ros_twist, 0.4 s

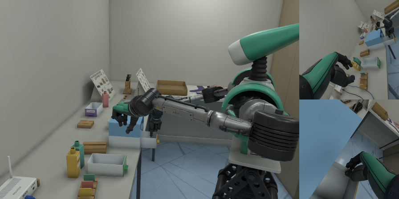R 563 -272 54, 3 18 -98, 34 -93 -16, 0, tips 15 41 124, 23 53 125, 5 54 124, -10 43 56, -22 42 51. L 427 338 369, 30 -18 -94, -78 53 -35, 26, tips 15 -26 124, 24 -67 125, 6 -67 125, -10 -40 66, -21 -39 59. Base. Camera 43 1054 719, 36 -89 -29, -92 -39 4

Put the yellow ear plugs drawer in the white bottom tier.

right_twist: {linear: {x: 0.073, y: 0.032, z: -0.005}, angular: {x: 0.00, y: -0.01, z: -0.05}}
right_gripper: {position: 0.000}
right_thumb: {thumb_x: 0.000, thumb_y: 0.000, thumb_z: 0.000}
right_index: {index_x: 0.000, index_y: 0.000, index_z: 0.000}
right_middle: {middle_x: 0.000, middle_y: 0.000, middle_z: 0.000}
right_ring: {ring_x: 0.000, ring_y: 0.000, ring_z: 0.000}
right_little: {little_x: 0.000, little_y: 0.000, little_z: 0.000}
left_twist: {linear: {x: 0.000, y: 0.000, z: 0.000}, angular: {x: 0.00, y: 0.00, z: 0.00}}
left_gripper: {position: 0.026}
left_thumb: {thumb_x: 0.000, thumb_y: 0.000, thumb_z: 0.000}
left_index: {index_x: 0.000, index_y: 0.000, index_z: 0.000}
left_middle: {middle_x: 0.000, middle_y: 0.000, middle_z: 0.000}
left_ring: {ring_x: 0.000, ring_y: 0.000, ring_z: 0.000}
left_little: {little_x: 0.000, little_y: 0.000, little_z: 0.000}
cmd_vel: {linear: {x: 0.000, y: 0.000}, angular: {z: 0.000}}
